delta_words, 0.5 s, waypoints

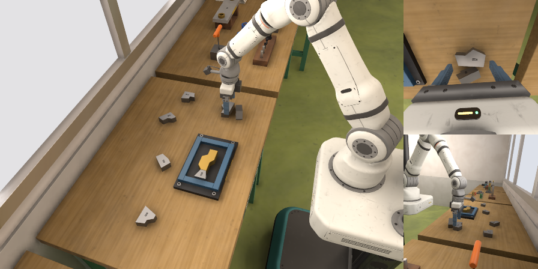R 54 851 916, 0 100 0, 29 0 96, 89. Camera 1720, -5 75 66, 100 7 0

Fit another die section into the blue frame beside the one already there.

R down 18 away 1 cw 1
